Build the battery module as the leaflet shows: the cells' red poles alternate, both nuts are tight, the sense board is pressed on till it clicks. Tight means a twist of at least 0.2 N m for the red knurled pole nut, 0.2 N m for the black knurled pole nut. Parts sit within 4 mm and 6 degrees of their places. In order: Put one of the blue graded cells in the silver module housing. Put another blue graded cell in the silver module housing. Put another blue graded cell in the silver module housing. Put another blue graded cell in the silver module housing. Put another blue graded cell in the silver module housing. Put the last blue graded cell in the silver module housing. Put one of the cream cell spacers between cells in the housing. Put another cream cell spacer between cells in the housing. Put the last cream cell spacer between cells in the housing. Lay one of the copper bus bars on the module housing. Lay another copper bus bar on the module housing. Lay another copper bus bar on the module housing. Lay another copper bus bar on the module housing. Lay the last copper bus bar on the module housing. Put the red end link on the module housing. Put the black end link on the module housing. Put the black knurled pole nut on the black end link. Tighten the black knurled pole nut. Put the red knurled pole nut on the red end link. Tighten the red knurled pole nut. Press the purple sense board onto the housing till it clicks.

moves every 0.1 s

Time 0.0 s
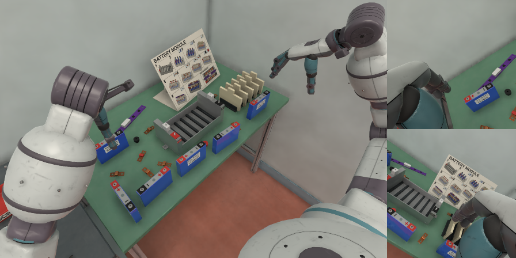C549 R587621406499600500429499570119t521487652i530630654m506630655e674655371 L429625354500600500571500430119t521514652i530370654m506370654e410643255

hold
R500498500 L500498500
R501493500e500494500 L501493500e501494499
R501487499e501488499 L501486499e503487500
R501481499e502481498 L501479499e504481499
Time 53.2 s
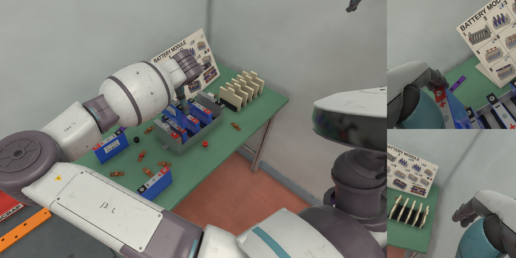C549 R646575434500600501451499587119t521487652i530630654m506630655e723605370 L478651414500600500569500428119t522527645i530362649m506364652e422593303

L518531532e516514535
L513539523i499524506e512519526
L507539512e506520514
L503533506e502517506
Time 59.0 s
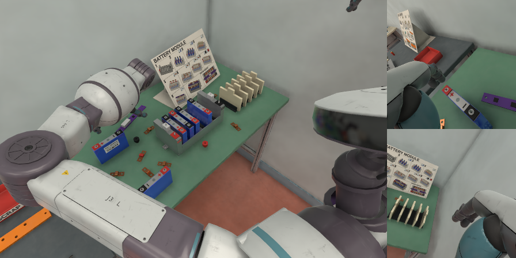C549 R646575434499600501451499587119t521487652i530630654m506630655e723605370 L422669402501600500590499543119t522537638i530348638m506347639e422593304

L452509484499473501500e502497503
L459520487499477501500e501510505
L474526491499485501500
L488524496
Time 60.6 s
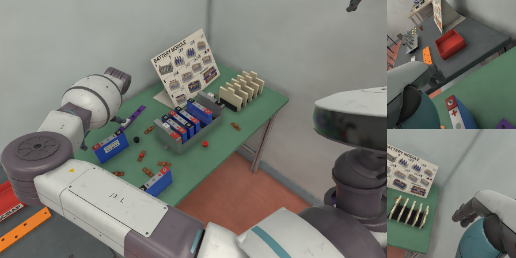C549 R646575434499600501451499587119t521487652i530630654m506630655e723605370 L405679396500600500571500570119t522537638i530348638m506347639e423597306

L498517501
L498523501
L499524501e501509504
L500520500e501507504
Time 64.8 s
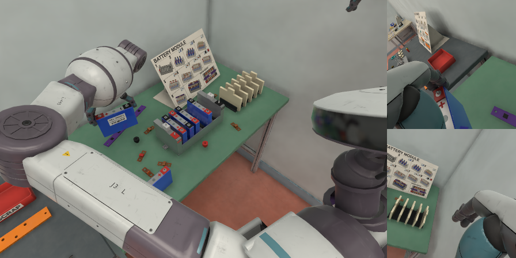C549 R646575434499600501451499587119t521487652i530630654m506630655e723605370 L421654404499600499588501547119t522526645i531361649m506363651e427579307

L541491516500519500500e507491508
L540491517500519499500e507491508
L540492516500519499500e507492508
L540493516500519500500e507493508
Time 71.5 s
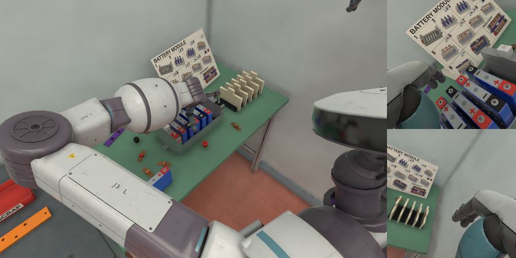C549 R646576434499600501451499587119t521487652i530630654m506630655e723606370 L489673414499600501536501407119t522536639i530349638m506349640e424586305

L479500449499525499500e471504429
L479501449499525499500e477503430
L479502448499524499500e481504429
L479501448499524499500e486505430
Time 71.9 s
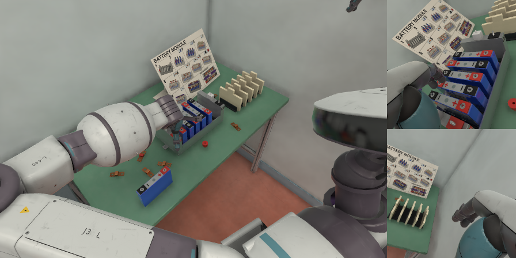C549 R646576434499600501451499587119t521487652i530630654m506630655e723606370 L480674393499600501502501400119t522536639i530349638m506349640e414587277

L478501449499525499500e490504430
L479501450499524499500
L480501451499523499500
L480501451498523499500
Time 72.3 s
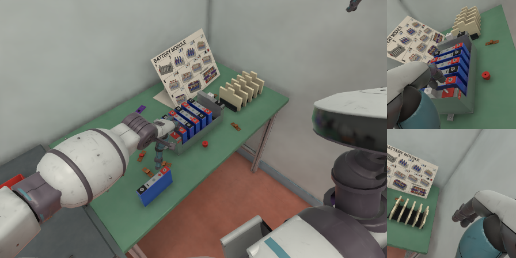C549 R646575434499600501451499587119t521487652i530630654m506630655e723605370 L472673372499600502468501405119t522536639i530349638m506349640e411591249

L480502451498524499500e502527445
L480503452498523499500e504528447
L480505453498522500500e507521455
L484509463498518500500
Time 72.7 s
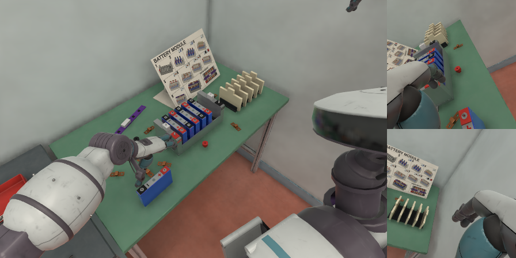C549 R646575434499600501451499587119t521487652i530630654m506630655e723605370 L464674352500600501439501421119t522536639i530349638m506349640e413601227

L491514479498511499500
L496515492
L499509498499501500500
hold
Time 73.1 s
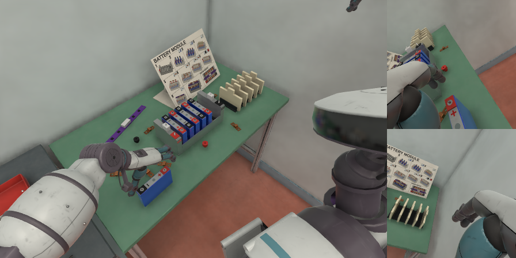C549 R646575434499600501451499587119t521487652i530630654m506630655e723605370 L462679346500600500431501427119t522536639i530349638m506349640e414603222

hold
hold
hold
L499508501
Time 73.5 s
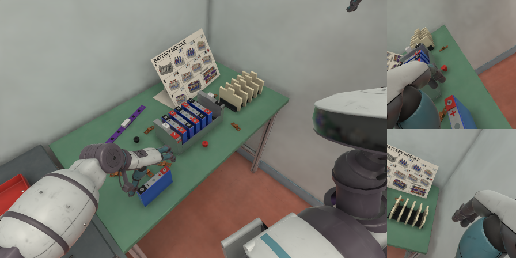C549 R646575434499600501451499587119t521487652i530630654m506630655e723605370 L462679346500600500431500427119t522536639i530349638m506349640e414603222

L499516501
L500523500499500500500
L500523499
L500520499
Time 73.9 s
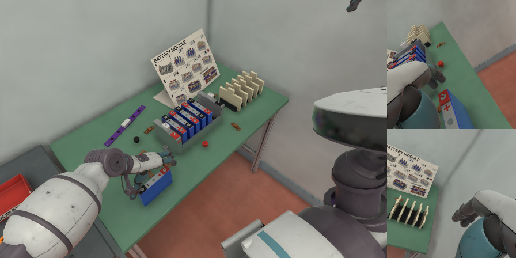C549 R646575434499600501451499587119t521487652i530630654m506630655e723605370 L462687346500600499431500427119t522536639i530349638m506349640e413605225

L499514500
L500507500
L500502500
hold
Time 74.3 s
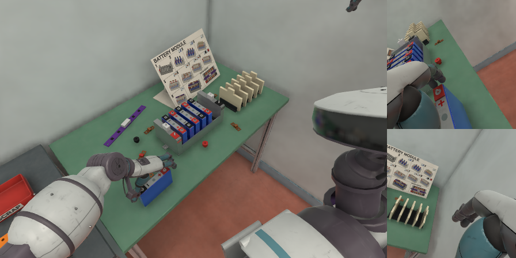C549 R646575434499600501451499587119t521487652i530630654m506630655e723605370 L462691346500600499431500427119t522536639i530349638m506349640e413605225

hold
Lt500496502i499503503m500503503
Lt500492504i499506506m500507506
Lt500490505i500509507m500510507
Lt500491505i500511507m500511507
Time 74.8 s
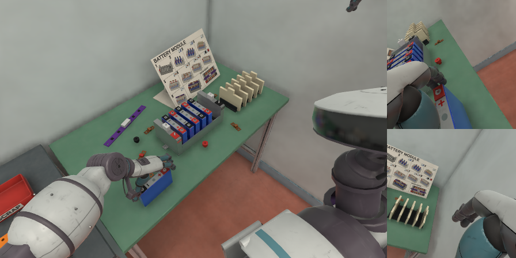C549 R646575434499600501451499587119t521487652i530630654m506630655e723605370 L461691346500600499431500427119t522531642i530355644m506356646e413605225

Lt500502500i500511507m500510507
Lt499503498i500503501m500500499
Lt500493502i500509502m500502498
Lt500480508i500513503m500504499
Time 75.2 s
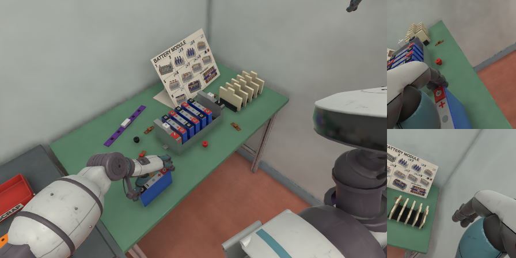C549 R646576434499600501451499587119t521487652i530630654m506630655e723605370 L462691346500600500431500427119t522530643i530360647m506360648e413605225

Lt500479508i500516504m500508501
Lt500480507i499520507m500512504
Lt501478507i499520507
Li499520507
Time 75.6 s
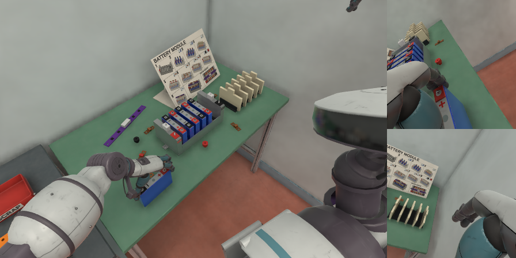C549 R646575434499600501451499587119t521487652i530630654m506630655e723605370 L462691346500600500431500427119t521527645i530362648m506362649e413605225

hold
hold
hold
L500493499e500495499
L500485499
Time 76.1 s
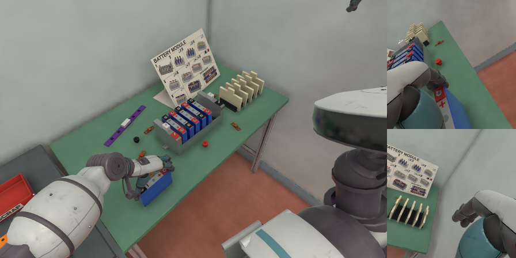C549 R646575434499600501451499587119t521487652i530630654m506630655e723605370 L462690346501600500431500428119t522526645i530362648m506362650e413605225

L500477501
L500476500500500500500
L501480500t498479506i500521506
hold
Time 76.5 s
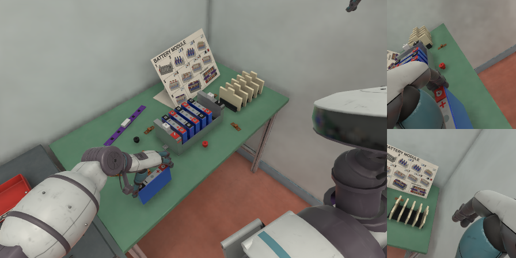C549 R646575434499600501451499587119t521487652i530630654m506630655e723605370 L462682346501600500431500427119t523526645i530362648m506363650e414604223

L500496500
hold
hold
hold
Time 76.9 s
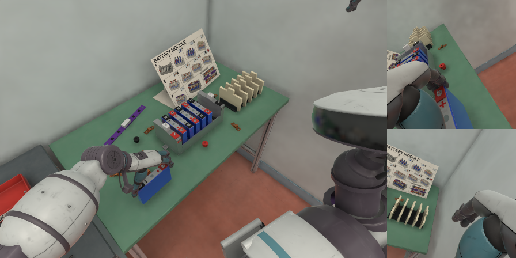C549 R646575434499600501451499587119t521487652i530630654m506630655e723605370 L461682346501600500431500427119t523526645i530362648m506363650e414604223

L501488500
L501477501
L502466504500498500500t497479506i499522506
L505461507500497500500e501490502
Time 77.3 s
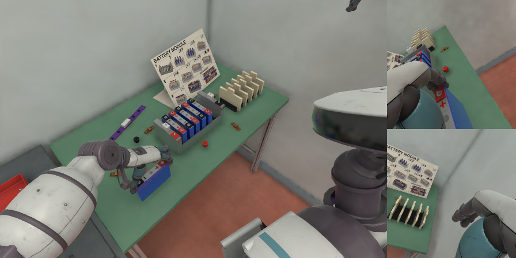C549 R646575434499600501451499587119t521487652i530630654m506630655e723605370 L461675347501600500432500427119t522526645i530362648m506363650e414603223

L509456515500494500500e499485510
L512455522500491500500e497482517
L516460531500487500500e496479526
L519467538500484500500e496474535
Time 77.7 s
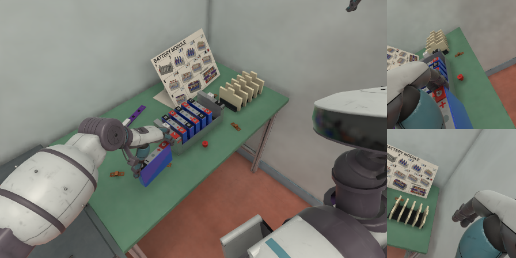C549 R646575434500600501451499587119t521487652i530630654m506630655e723605370 L466658355501600500442500419119t522526645i530362648m506362650e413596229

L521478543500482500500e497473544
L522484546501481501500e499472548
L523489547502481501500e502472552
L524492546501481500500e505473555
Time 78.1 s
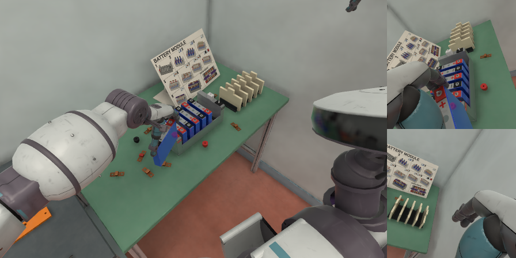C549 R646575434500600501451499587119t521487652i530630654m506630655e723605370 L475652374500600499465499406119t522526645i530362648m506362650e412584250

L524493546501481500500e507476556
L523493546502481501500t498480506e511477558
L523493547502481501500e514478558
L523493546501481501500e518480560
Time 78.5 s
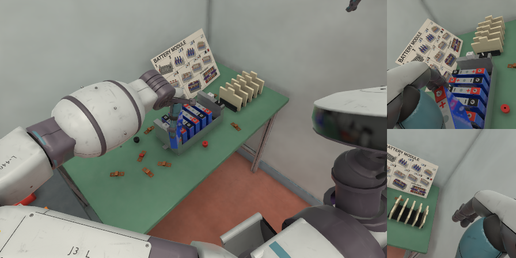C549 R646575434500600501451499587119t521487652i530630654m506630655e723605370 L484650393501600500492500400119t521526645i530362648m506362650e417574274

L523494546501481501500e522482561
L523492547502481501500e525484560
L523493547501481501500e529485560
L523493546501481501500e533486559
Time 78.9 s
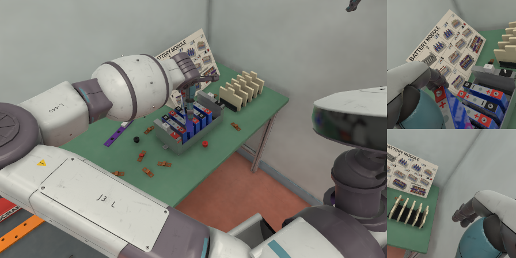C549 R646575434500600501451499587119t521487652i530630654m506630655e723605370 L493648413501600500520500402119t521526645i530362648m506362650e427568299

L523493546501481501500e536488557
L523493546501480501500e539489555
L522497546501480501500t499481505i499523506e542494555
L522502546501481501500e543499553
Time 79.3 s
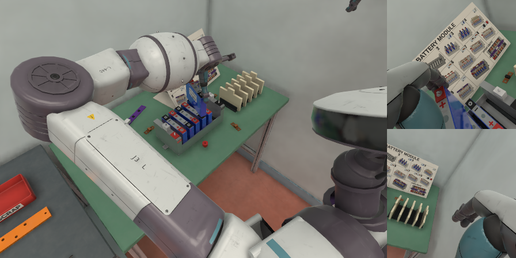C549 R646575434500600501451499587119t521487652i530630654m506630655e723605370 L503647432500600500547500412119t521526645i530362648m506362650e442564322

L521513544501482501500e542508551
L519523540500484501500e542513548
L514534531500487501500e535518540
L509539522501491501500e525523531
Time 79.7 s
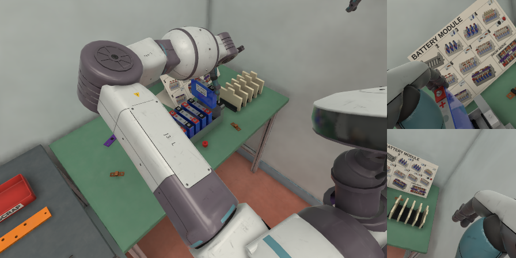C549 R646576434500600500451499587119t521487652i530630654m506630655e723605370 L511657448500600499566499425119t522526645i530362648m506362650e458569341

L504538512501495501500e514522520
L501533505501497501500e508521514
L500524501e504514508
L500517499e502510505
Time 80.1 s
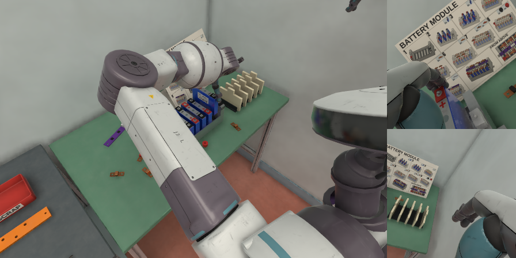C549 R646576434500600501451499587119t521487652i530630654m506630655e723605370 L512672452499600500570500428119t522526645i530362648m506362650e462578348

L499506499e499505501
Lt497483505i499524507e499502500
hold
L500497499
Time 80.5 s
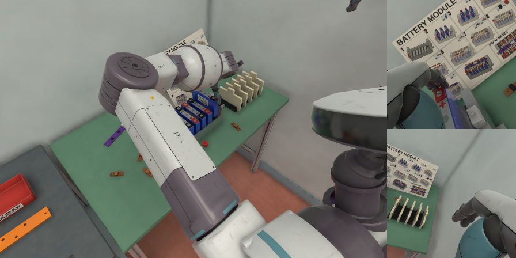C549 R646576434499600501451499587119t521487652i530630654m506630655e723605370 L512674452499600500570501428119t522526645i530362649m506362650e462579348

hold
hold
L501502500
L501507499501500500500
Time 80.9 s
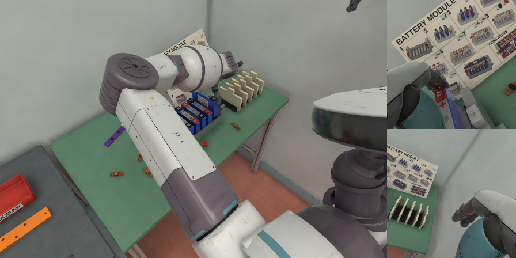C549 R646575434499600501451499587119t521487652i530630654m506630655e723605370 L512675452499600500570501428119t521526645i530362649m506362650e462580348

L501515499e503508505
L500519499e502508504
L501519500e503510506
L501517499e503511505
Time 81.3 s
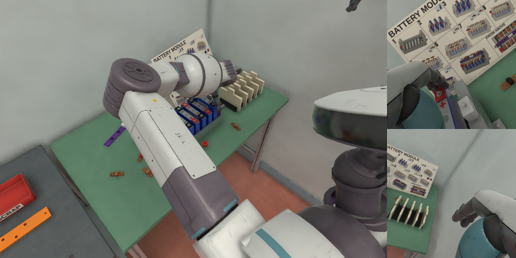C549 R646576434500600500451499587119t521487652i530630654m506630655e723605370 L513684452499600501570501428119t521526645i530362649m506363650e463584350

L500513499e501509503
L500507500e501505502
L500502499i499525507e501504502
Le500503501
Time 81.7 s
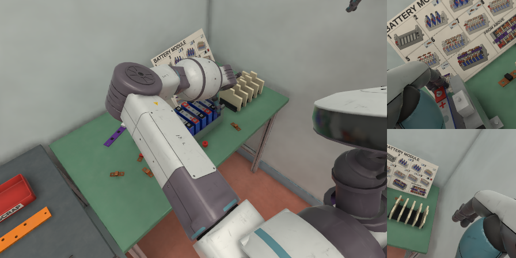C549 R646576434499600501451499587119t521487652i530630654m506630655e723605370 L513687452499600501570501428119t521526645i530362649m506363650e463587351

L500499499
hold
L500502500t504486505i499519505m500507501
L500501500t498496502i500506503m500502501
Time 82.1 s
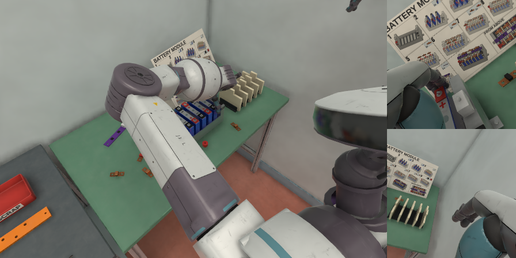C549 R646575434499600501451499587119t521487652i530630654m506630655e723605370 L513688452499600501570502428119t522527645i530362649m506363650e463587350

Lt499500500i500499500m500499500
L500500500500499500500t499500499m500499499
L500501500t498500499i500501500
Lt499501499i500501499m500500499
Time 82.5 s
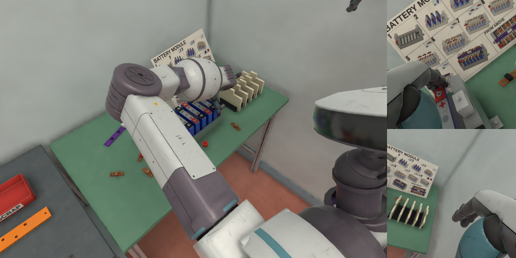C549 R646576434499600501451499587119t521487652i530630654m506630655e723605370 L513688452499600501570501429119t521529643i530359648m506360649e463587351

Lt497502498i500499498m500497498
Lt498505497i500493494m500492494
Lt498509493i500489490m500489491
Lt502506495i500492493
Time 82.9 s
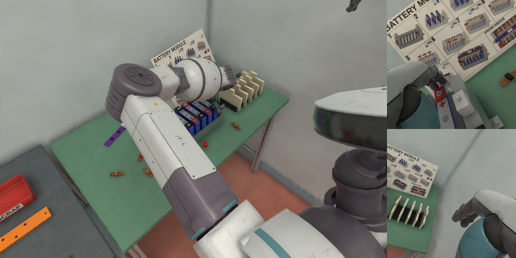C549 R646575434499600501451499587119t521487652i530630654m506630655e723605370 L513688452499600501570501429119t519537638i530351640m506351641e463587351

Lt502502498i500496497m500496497
Lt502498502
Li500500501
hold
Ri502500500m501500500
Ri503500500m502500500
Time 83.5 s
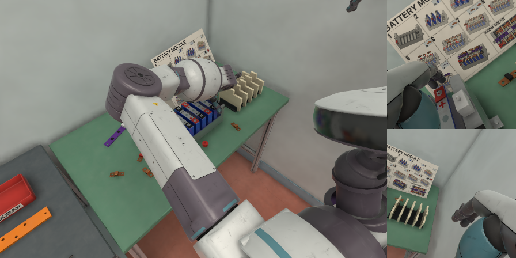C549 R646575434499600501451499587119t521486652i531629654m506630655e723605370 L513688452499600501570501429119t521536639i530349639m506349640e463587351

Ri503500500m503500500
hold
hold
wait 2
R500512500t500501500i500496501m500499500 L499488499e499490497
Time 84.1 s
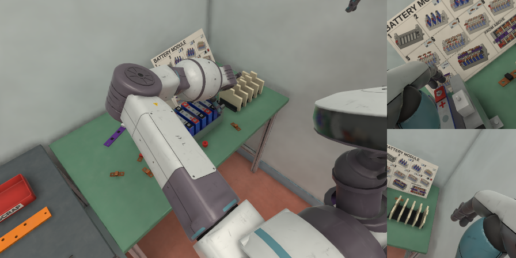C549 R646575434499600501451499587119t521486652i533629654m509630655e723605370 L513688452499600501570501429119t521536639i530349639m506349640e463587351

R499525501t500504501i500493501m500495500 L497476496e496482493
R498540503500501500500t500507501i500490500m500492500 L488470484500501500500e484476482
R496547504500503500500t500510501i500490500m500490500 L478473472e472478472
R493552507500504500500t500511500i500490500m500490500 L469478463499501500500e466479465
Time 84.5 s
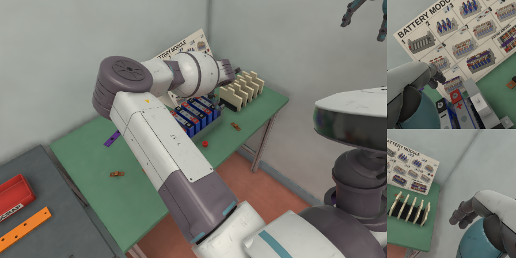C549 R645590435499600501453499588105t522494653i533617655m509622654e719624374 L508678446499600502569502428119t521536639i530349639m506349640e457579344

R490551510500505499500t500510500i500490500m500489500 L466479460e464482461
R487552514499507499500t500510500i500490500m500489500 L465481458499501500500e464482457
R485549517500509499500t500510500i500490500m500489500 L466481458499501500500e465485455
R482547521500511499500t500511500i500490500m500490500e503510491 L466481458499501500500e468486453
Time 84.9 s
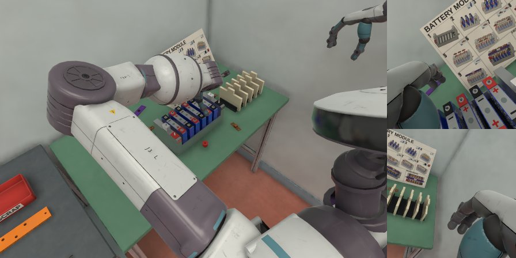C549 R640611441499600500462500592078t522507653i533604655m509608654e715640374 L494669429499600502568502427119t521536639i530349639m506349640e443572327

R480544524501512500500t500511500i500489500m500490500e510493489 L466482458499501499500e468488451
R477541527501513500500t500511500i501489500m500489500e510481494 L466481459499501499500e471489450
R476537527501514500500t500510500i500489500m500489500e503481504 L467483460498501500500e474492451
R481525523501511500500t500509500i500490500m500489500e500482508 L476487471e481494463
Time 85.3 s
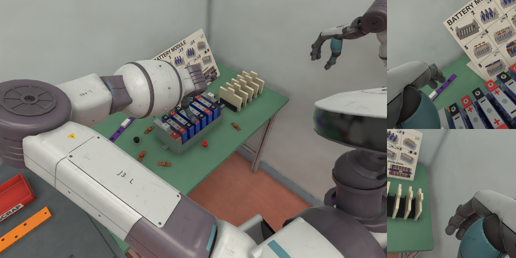C549 R631629451500600500480500598051t522521653i534590655m509594655e718635372 L481661412499600502567502426119t521536639i530349639m506349640e430567306

R487515516501507500500t500509500i500495500m500490500e500484506 L485493482e489497476
R492509512501505500500t500509500i500495500m500495500 L491495489499501500500e494497484
R493509510501505501500t500508500i500496500m500495500 L492495489
R493508509501505501500t500503500m500496500 L491494488
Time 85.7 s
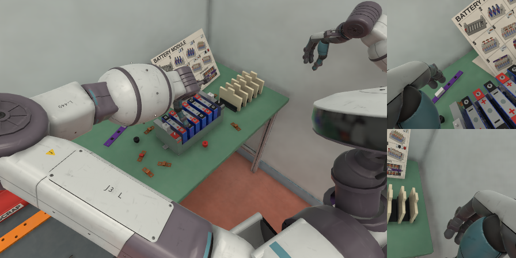C549 R627634457500600500489500599031t522532653i533583655m509585655e719627374 L476659406499600501566501425119t521536639i530349639m506349640e427567298

R491508509501505500500m500499500 L490494488
R491507510501505500500t500504499i500497499m500498499 L490495488
R491509513500506500500t500502500i501500500m500499500 L488495487
R488512516500507501500t500503500i500499500m500498500 L486493484e492499476
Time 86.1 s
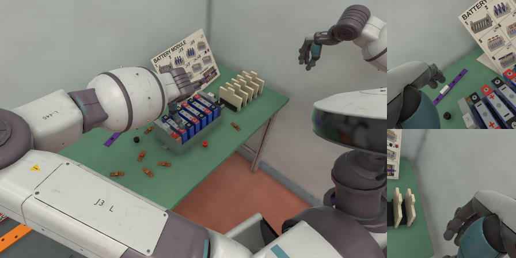C549 R623637461500600501497499600025t522535653i534580654m509581654e717623377 L471656400499600501566501425119t521536639i530349639m506349640e424567290

R485513518500508500500t500506498i499497499m500497499 L485492483500501500500e490503472
R485513518500509499500t500499500i500501500m501500500 L485491481e487512471
R481516521501511499500m500501500 L480490475499501499500e485517464
R475520529501514499500 L472485467e486513451
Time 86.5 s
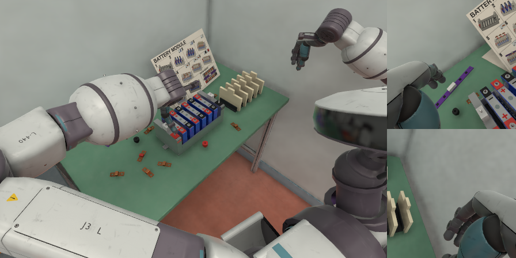C549 R617643469499600501510500600024t522536653i534580654m509580654e705637387 L465652392499600501565501424119t521536639i530349639m506349640e419570278

R470526534500517499500 L468483461500501500500e485519441
R468527537500518499500 L467481459500501500500e487525439
R468526538501519499500 L466481459499501500500
R468528537501519499500 L466482459499501499500
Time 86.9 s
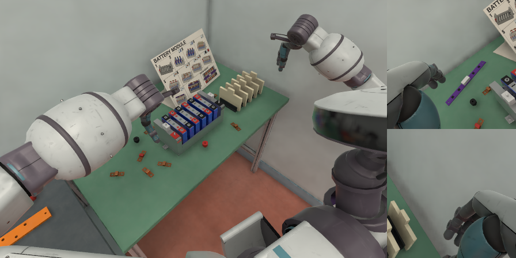C549 R604654484499600500534501594026t522535653i534581654m509581654e682650401 L451645376500600501564501423119t521536639i530349639m506349640e414579253

R469528537501519499500 L467481460499502500500e498527443
R470528537501518498500 L467481459
R470527537501518498500e446507519 L467482459499501500500
R470526536502518499500e446503516 L468482461
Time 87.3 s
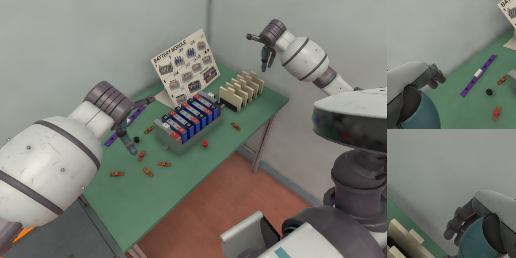C549 R592665499500600499557501582026t522534653i534581654m509581654e659655410 L438637359500600500562501422119t521536639i530349639m506349640e414590229

R475523531502515499500e453502512 L473485467499501500500e507524461
R482518523501511499500 L480489475
R490512515501507500500 L488494485
L496496494500500500500
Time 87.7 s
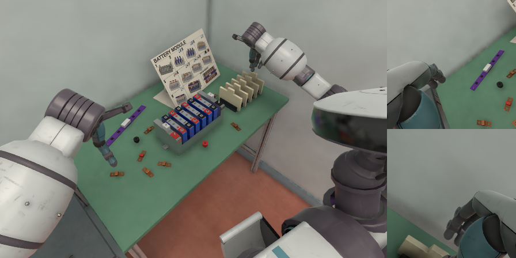C549 R583672509501600500570500571026t522534653i534581654m509581654e642655414 L429632348500600500561500421119t521536639i530349639m506349640e416598216

R501502502501501500500 L500499499
hold
hold
R501512501m500501500
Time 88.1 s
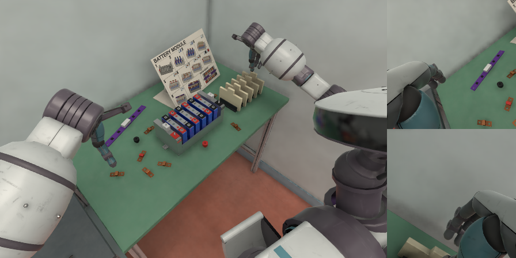C549 R583672510501600500571499570026t522534653i534581654m509581654e642655414 L429632347500600500561500421119t521536639i530349639m506349640e417598216

R503523502500501500500t500504500i499498500m500499500
R503527502t500501500i500499500m500499500
R502520501t500502500i500499500
R500512500t500508498i500496499m500496499
